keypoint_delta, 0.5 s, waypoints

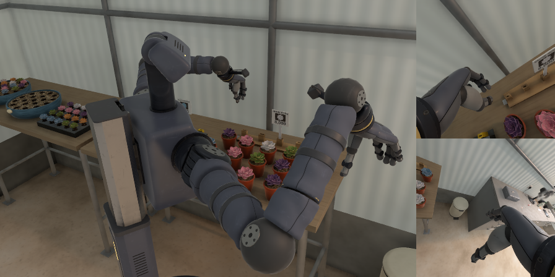R 328 486 709, 0 100 0, 90 0 45, 96, tips 15 -12 123, 21 106 124, 4 106 125, -13 107 122, -28 104 102. L 99 652 1503, 5 100 7, -54 9 -84, 16, tips 15 -32 124, 24 -62 125, 7 -63 126, -10 -40 66, -21 -40 59. Base. Camera 875, -3 49 87, 100 6 0

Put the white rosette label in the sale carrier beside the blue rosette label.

R500500500500500500500500500t500500500 L670516424500500504503498512t500500500i500500500m500500500l500500500 B500500500
